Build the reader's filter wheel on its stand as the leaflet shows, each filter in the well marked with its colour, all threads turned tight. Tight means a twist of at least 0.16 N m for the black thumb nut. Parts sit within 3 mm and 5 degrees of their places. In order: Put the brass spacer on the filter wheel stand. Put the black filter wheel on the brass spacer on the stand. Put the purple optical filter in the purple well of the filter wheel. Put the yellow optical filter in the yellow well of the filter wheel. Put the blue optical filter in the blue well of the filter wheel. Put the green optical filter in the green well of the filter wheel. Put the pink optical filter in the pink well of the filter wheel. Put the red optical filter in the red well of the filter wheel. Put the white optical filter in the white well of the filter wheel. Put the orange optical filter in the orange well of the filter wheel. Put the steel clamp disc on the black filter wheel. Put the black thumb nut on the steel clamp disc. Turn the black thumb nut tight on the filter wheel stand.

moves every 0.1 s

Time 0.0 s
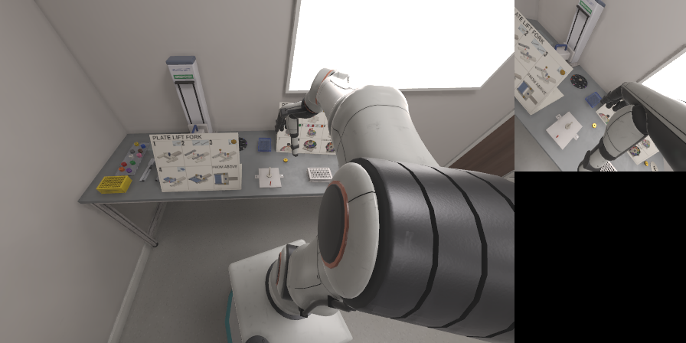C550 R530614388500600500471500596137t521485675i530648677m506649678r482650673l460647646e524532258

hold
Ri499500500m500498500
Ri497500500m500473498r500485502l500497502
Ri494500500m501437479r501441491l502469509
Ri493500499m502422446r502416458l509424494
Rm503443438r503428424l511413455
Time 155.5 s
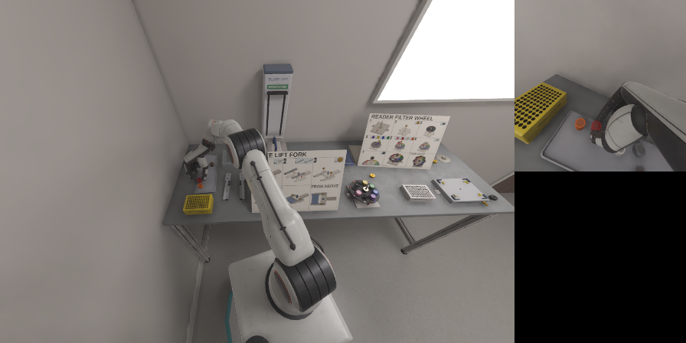C548 R422686400504594466401500489009t522544677i522587678m509562605r486557593l470555584e494583346

Rt501510497i502490497r500500496
Rt501507498i501494498m500500495r500500496l501501496
Rt501508498i501493498m500500495r500500496l501501497
Rt501506498r500500496l501501497
Rt500504499i500496499m500500496r500501496l500501497
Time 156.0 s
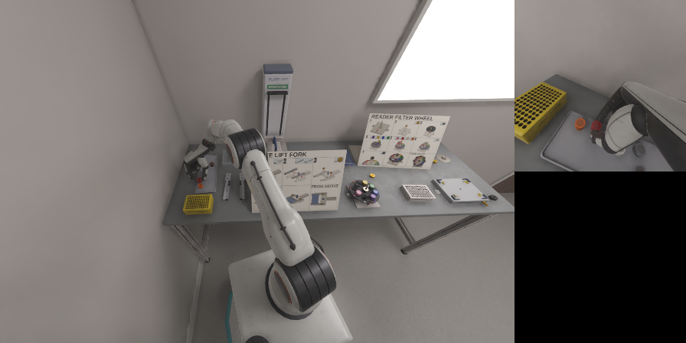C548 R422686400504594466401500490008t522545676i522586678m509562597r486557586l470557578e494583346

Rm500500496l500501497
R501497499m500501497r499502498
R501493499l500500499
R501486499
R502478500
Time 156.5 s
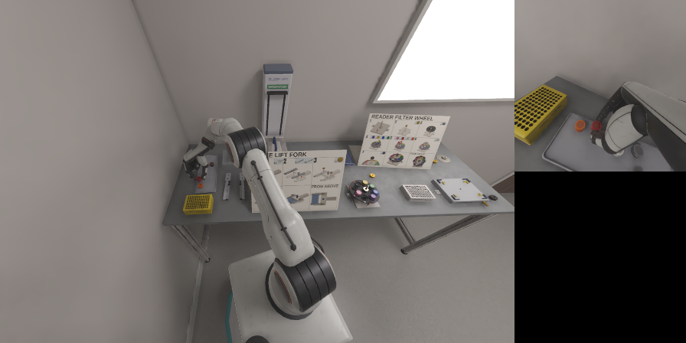C548 R422682399504594466401500490009t521545676i522587678m509563594r486559584l469558575e494582345

R503469499m500500501l501500501
R505462498
R509456497t501505499
R513454494500502500500t501506499i501494499m500500499
R517454492500504500500t501507499m500500498r500501498l500500499
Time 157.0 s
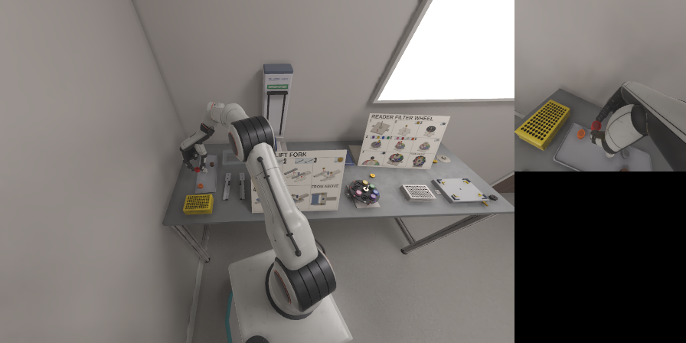C548 R426660398502594467400500492009t522545676i522587678m510563594r486559584l470558576e499569339

R521457490500506500500t501508498i501492498m500501496r500501497l500501498
R525460488500508500500t501508498i501491497r500501497l500501497
R530464485500509499500t501509498i501490497m500501497r500501497
R536468482500511499500r500501498
R540472480500513500500
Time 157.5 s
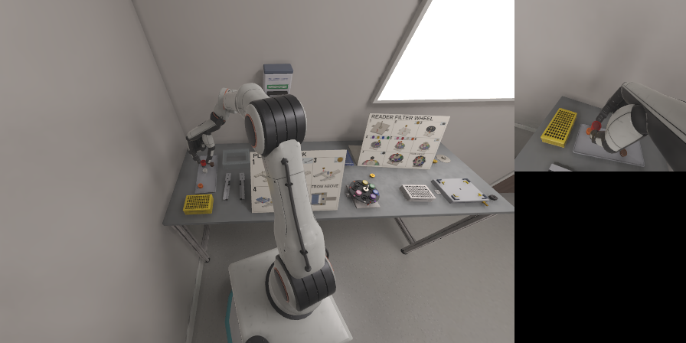C548 R442640390496595469401499511009t522545676i522586678m510564590r486560580l469559573e511548323

R543476479500515500500
R546479478499516500500
R548482479499517500500
R549483480499518500500
R550484481499517500500
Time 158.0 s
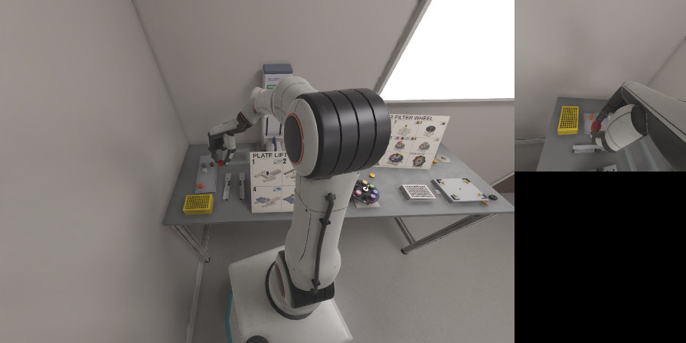C548 R466630380484595472410497543009t522545676i522586678m510564590r486561580l469559573e525534297

R550485483499517499500
R550487485499517499500
R551488486499517499500
R553489488498518499500
R553491489498518499500
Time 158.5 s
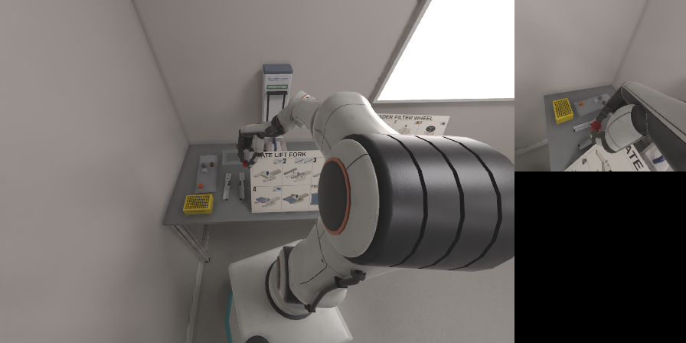C548 R494623373474594479430497571009t522545676i522586678m510564590r486561580l469559573e530530271

R552493490498517498500
R553494491498517498500
R553496492497517498500
R553498493497517497500
R554499494496517497500
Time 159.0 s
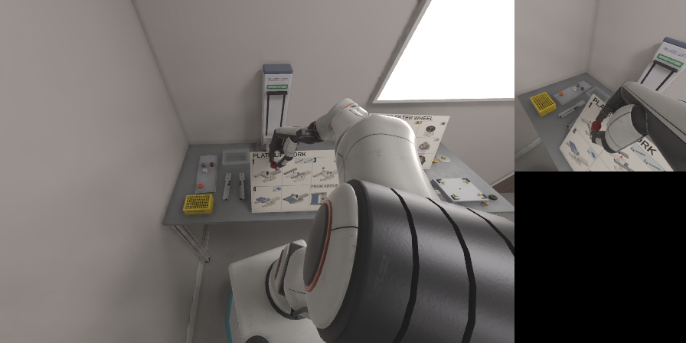C548 R522621369468594486458500591009t522545676i522586678m510564590r486561580l469559573e525532259

R554500495496517498500
R554501497497517498500
R553501498497517498500
R554500500496517498500
R555500503496518498500
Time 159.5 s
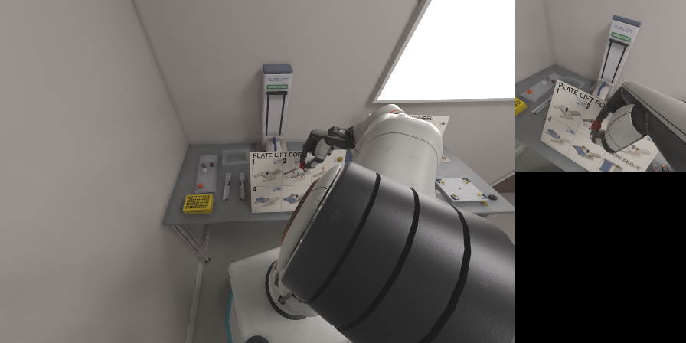C548 R551621368465593492490505599009t522545676i522586678m510564590r486561580l469559573e521532262

R554500505497517498500
R554500506498518499500
R553500508499518499500
R552499510499518499500
R553500511500518499500
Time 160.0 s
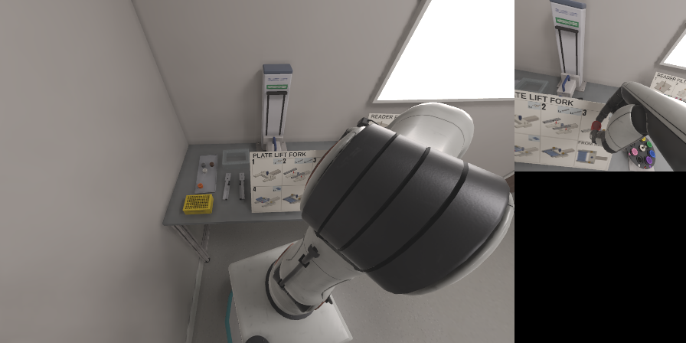C548 R580621372462593501524508597009t522545676i522586678m510564590r486561580l469559573e527530271

R552502511501518499500
R552505510502519499500
R551508509502519498500
R548511508502518498500
R546515507503517497500
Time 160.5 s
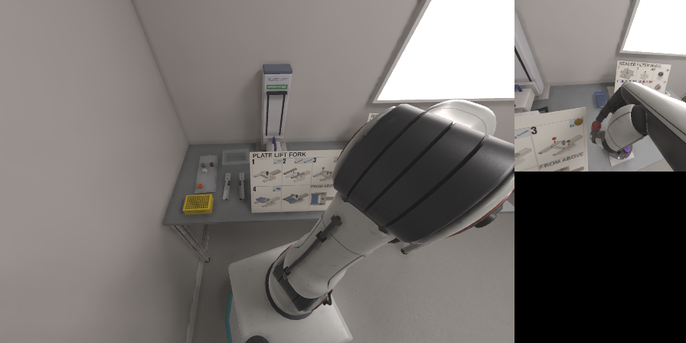C548 R608625378465592517555506583009t522545676i522586678m510564590r486561580l469559573e537531279

R542521505503516497500
R535527503502514497500
R529533503501512496500
R524538502501510496500
R519543502501509497500
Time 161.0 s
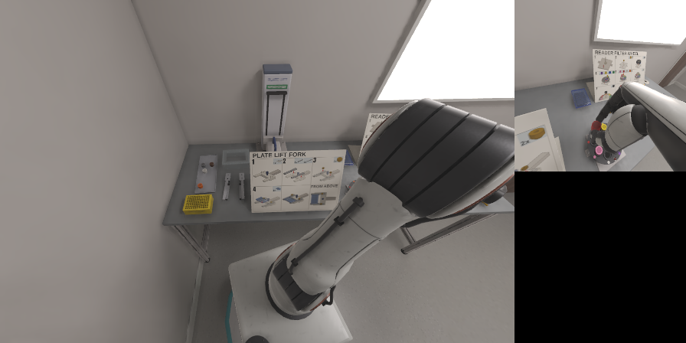C548 R625643380473593526572502569009t522545676i522586678m510564590r486561580l469559573e547533285

R514547501500507497500
R509548501500505497500
R506546501500504497500
R503539501499503498500
R501529500499502498500
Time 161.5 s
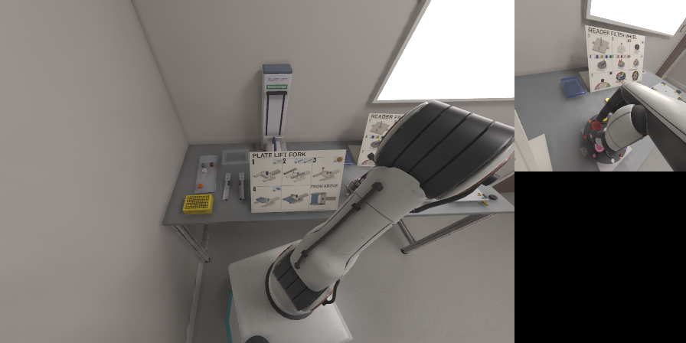C549 R627664381477594526578501563009t522545676i522586678m510564590r486561580l469559573e554535295

R500520500t501510497i501492498m500500499r499501499l500501499
R500513500
R500507500t501509498i501493498
Rt501504499i501495499m499500500l501499500
R499500500t500503499m499499503r500499502l501499502
